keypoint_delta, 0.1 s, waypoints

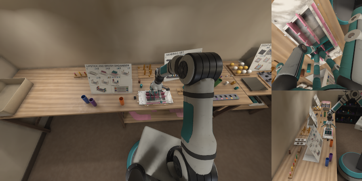R 177 779 496, -3 100 -5, -100 -3 -6, 15, tips 0 -15 146, 113 -36 129, 9 12 147, -9 13 147, -113 -37 129. Base. Camera 1676, 0 83 55, 100 0 0

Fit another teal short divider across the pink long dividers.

R502495502504500498495500502t500500500i500500500m499500500r500499500l500500500
